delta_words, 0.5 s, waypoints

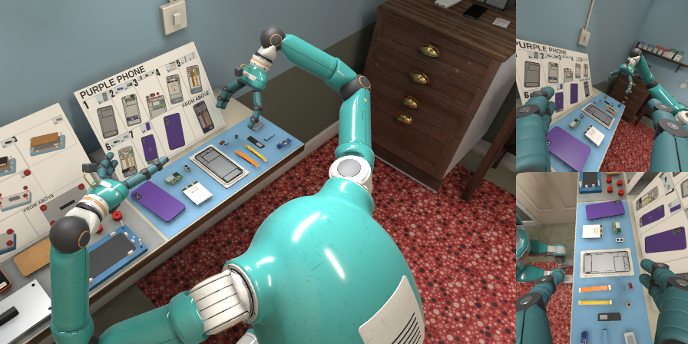R -30 781 996, -41 81 -42, -71 0 70, 108, tips 0 -63 146, 12 62 147, -12 62 147. L -253 700 701, 34 7 94, 90 -31 -30, 126, tips 0 75 145, 12 -74 147, -12 -74 147. Base. Camera 967, 3 72 70, 100 -4 0

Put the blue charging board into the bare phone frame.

R right 46 down 5 away 22 tipaway 5 tipright 5 close 31t500512500i500480496m500480496 L left 8 up 3 near 8 tipaway 0 B500500500
